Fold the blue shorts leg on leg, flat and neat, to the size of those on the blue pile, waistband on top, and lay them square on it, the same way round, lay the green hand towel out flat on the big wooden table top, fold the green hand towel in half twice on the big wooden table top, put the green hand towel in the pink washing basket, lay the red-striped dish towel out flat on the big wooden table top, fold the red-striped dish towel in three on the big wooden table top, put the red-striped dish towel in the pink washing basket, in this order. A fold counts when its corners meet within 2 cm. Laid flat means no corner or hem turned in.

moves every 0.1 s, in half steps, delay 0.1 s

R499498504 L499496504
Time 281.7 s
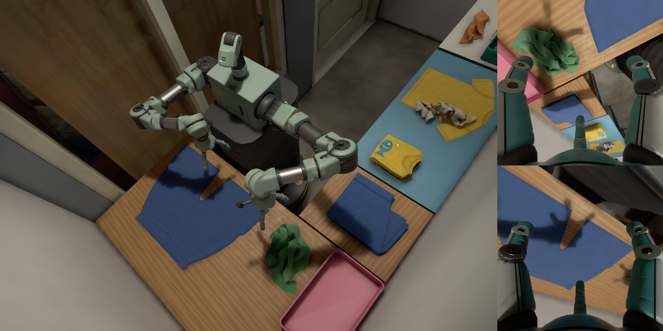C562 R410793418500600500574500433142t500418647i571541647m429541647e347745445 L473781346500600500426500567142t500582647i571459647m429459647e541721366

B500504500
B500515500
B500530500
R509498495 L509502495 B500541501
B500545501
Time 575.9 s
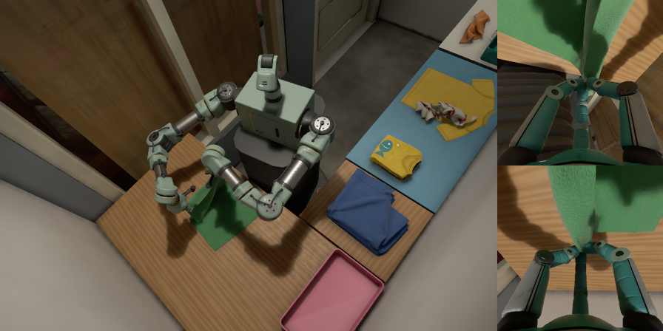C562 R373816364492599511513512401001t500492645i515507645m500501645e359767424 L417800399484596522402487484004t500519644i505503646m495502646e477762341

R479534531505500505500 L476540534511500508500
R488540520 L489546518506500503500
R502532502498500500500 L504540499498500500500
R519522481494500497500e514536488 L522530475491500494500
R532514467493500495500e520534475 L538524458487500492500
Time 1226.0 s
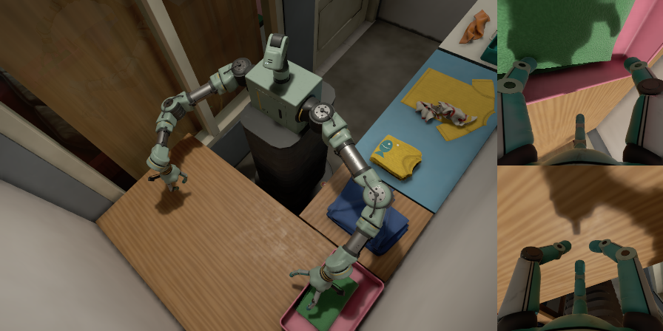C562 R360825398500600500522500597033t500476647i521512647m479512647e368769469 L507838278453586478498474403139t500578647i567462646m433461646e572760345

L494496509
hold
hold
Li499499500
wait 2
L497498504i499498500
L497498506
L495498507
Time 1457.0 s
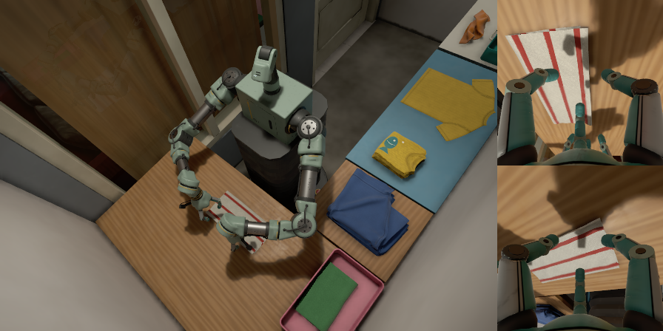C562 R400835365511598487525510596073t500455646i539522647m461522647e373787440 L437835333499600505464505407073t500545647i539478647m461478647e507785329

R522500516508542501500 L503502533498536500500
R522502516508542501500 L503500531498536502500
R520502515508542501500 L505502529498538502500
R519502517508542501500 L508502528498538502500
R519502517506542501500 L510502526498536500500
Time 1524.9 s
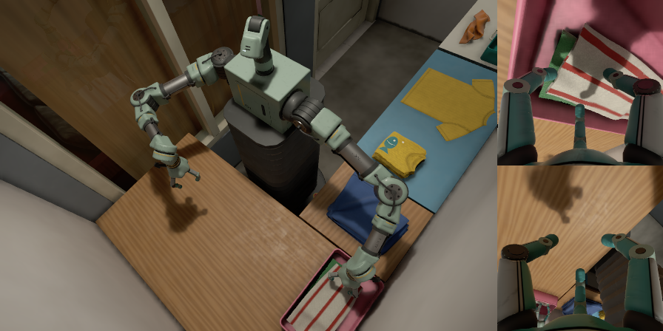C562 R385789387501600500562500578074t500455647i539522647m461523647e354730451 L545839284488599493533498406079t500547646i541477646m459476647e580746345

L499482504
L501482504498500502500
L499482504
L499482506
L499482506500500502500
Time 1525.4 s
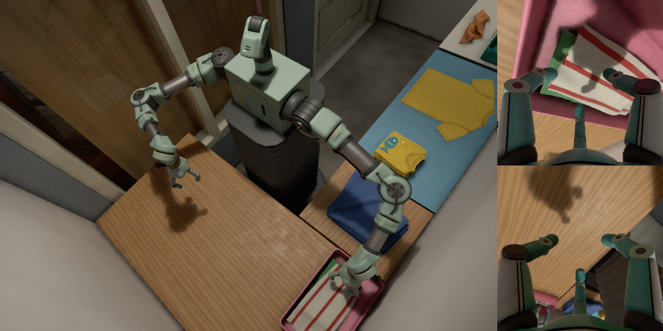C562 R385789387501600500562500578074t500455647i539522647m461523647e354730451 L544836284486599492533497406079t500547646i541477646m459476647e581742344

L501480504498500502500
L501482504
L499482504498500502500
L497482504
L499482504
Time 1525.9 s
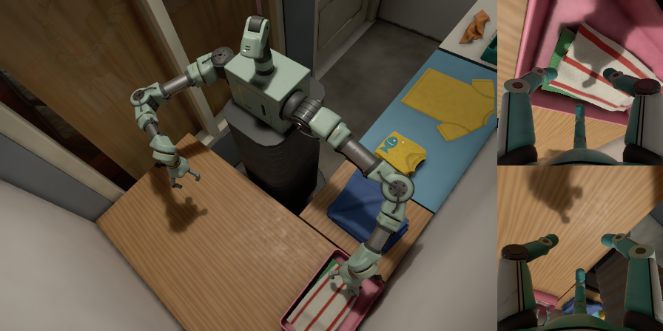C562 R385789387501600500562500578074t500455647i539522647m461523647e354730451 L544833284485598491533496406079t500547646i541477646m459476647e582738344

L499482504498500502500
L499480504
L499482506498500502500
L499480504498500502500
L499482504
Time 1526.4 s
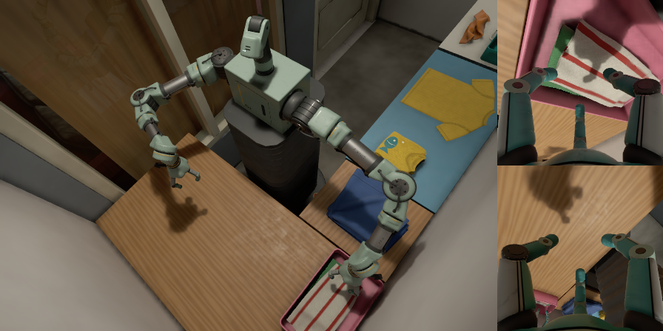C562 R385789387501600500562500578074t500455647i539522647m461523647e354730451 L544830284484598489533495406079t500547646i541477646m459476647e582732343

L497482504498500502500
L497482504
L497482506498500502500
L499480504
L499482506498500502500
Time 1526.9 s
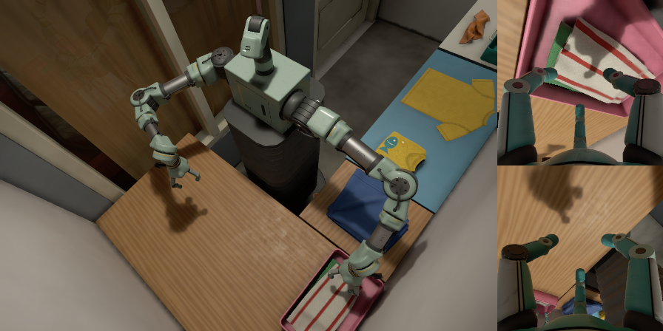C562 R385789387501600500562500578074t500455647i539522647m461523647e354730451 L543827284483598488533494406079t500547646i541477646m459476647e581727341

L499486504
hold
hold
hold
hold
hold
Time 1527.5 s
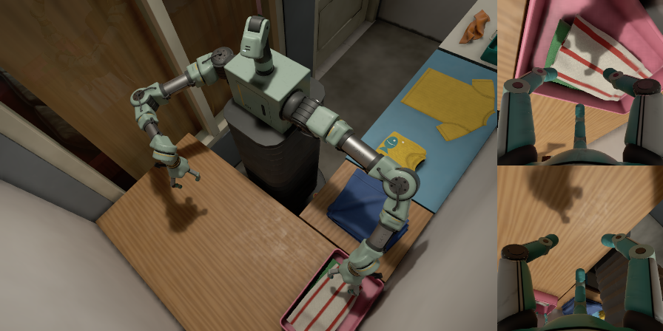C562 R385789387501600500562500578074t500455647i539522647m461523647e354730451 L543825284483598487533494406079t500547646i541477646m459476647e581724341

L503494507
hold
hold
hold
L508494515
L514494525
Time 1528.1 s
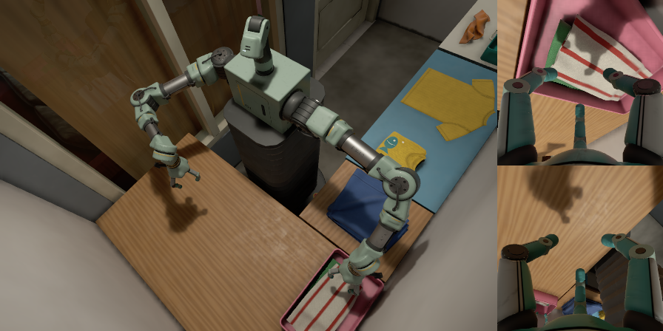C562 R385789387501600500562500578074t500455647i539522647m461523647e354730451 L543825285483598487533494406079t500547646i541477646m459476647e580723340

L524492540
L530492552
L535490557
L539490559502500498500
L539492559
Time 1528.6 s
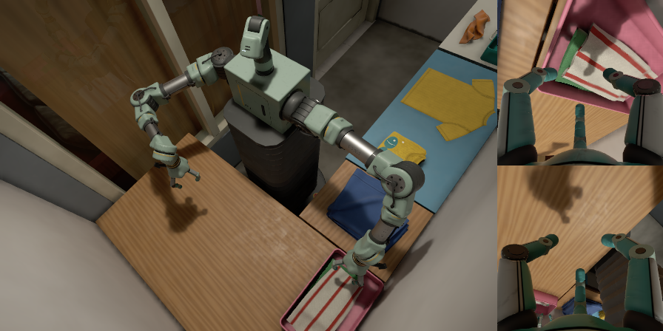C562 R385789387501600500562500578074t500455647i539522647m461523647e354730451 L549824294483598487533494406079t500547646i541477646m459476647e577709339

L539492559
L537492559
L535492557
L530492548
L524494539
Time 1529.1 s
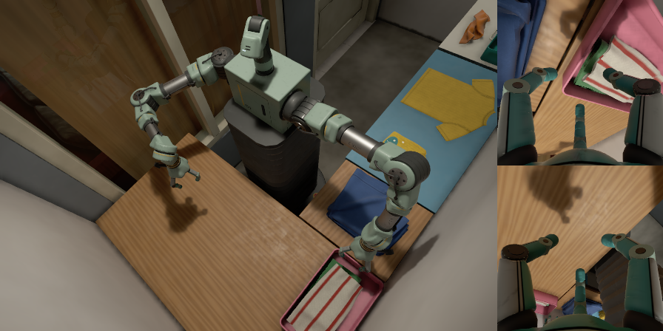C562 R385789387501600500562500578074t500455647i539522647m461523647e354730451 L557823306483598488533494406079t500547646i541477646m459476647e579702342

hold
L506496513
hold
hold
hold
hold
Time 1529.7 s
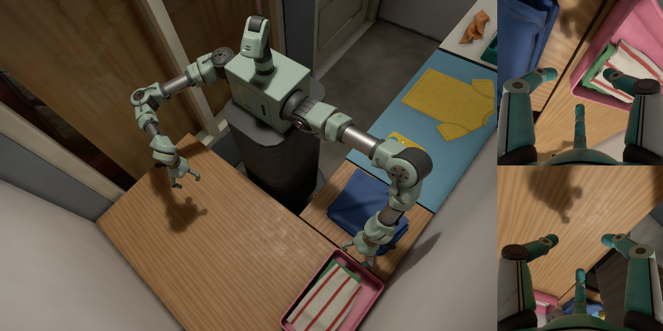C562 R385789387501600500562500578074t500455647i539522647m461523647e354730451 L559823309483598488533495406079t500547646i541477646m459476647e579701343

hold
L500498502
L500498500
hold
L500498502
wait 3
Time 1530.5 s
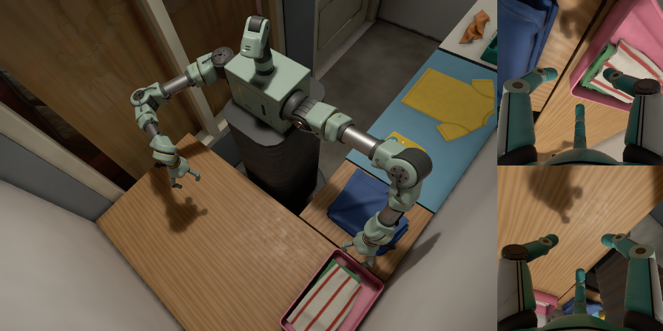C562 R385789387501600500562500578074t500455647i539522647m461523647e354730451 L558823309483598488533495406079t500547646i541477646m459476647e579701343

L491486505
L483474505
L468456507e464456484
L458446509e454444482
L451438512500500498500e448436483
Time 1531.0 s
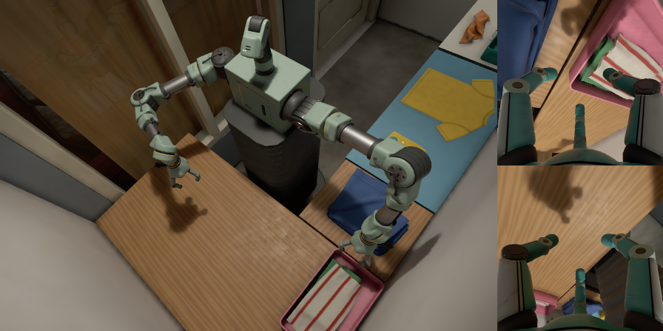C562 R385789387500600500562500578074t500455647i539522647m461523647e354730451 L554818309484598488533494406079t500547646i541477646m459476647e575694341

L449438512e451438490
L451436512e452440494
L451438512e456442499
L451436512e457444503
L452438510e460444507
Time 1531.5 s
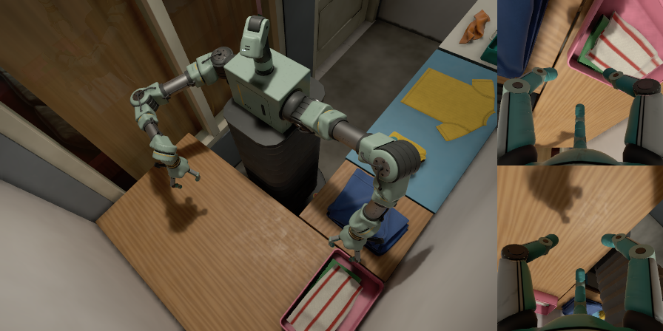C562 R385789387501600500562500578074t500455647i539522647m461523647e354730451 L543804311484598488533494406079t500547646i541477646m459476647e564680340

L458446509e466456508
L468460509e477468506
L481476507e487484504
Le496494501
hold
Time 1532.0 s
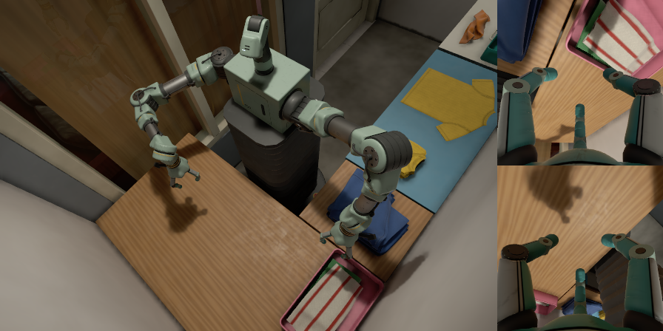C562 R385789387501600500562500578074t500455647i539522647m461523647e354730451 L537797312484598489533494406079t500547646i541477646m459476647e558673341

hold
hold
hold
L499496504
hold
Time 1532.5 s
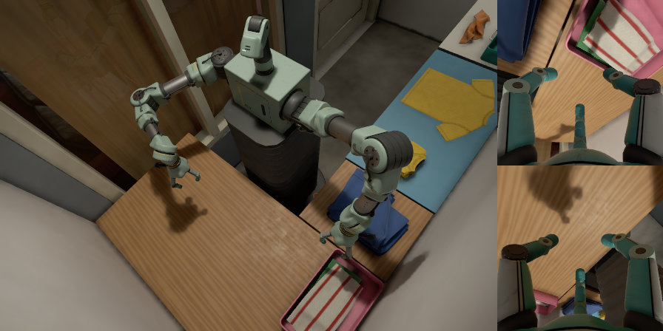C562 R385789387501600500562500578074t500455647i539522647m461523647e354730451 L537797312484598489533494406079t500547646i541477646m459476647e559673342

hold
hold
hold
hold
hold
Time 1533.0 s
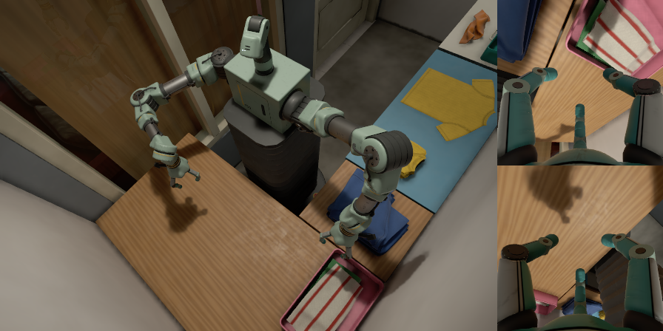C562 R385789387501600500562500578074t500455647i539522647m461523647e354730451 L537797312484598489533494406079t500547646i541477646m459476647e559673342

done
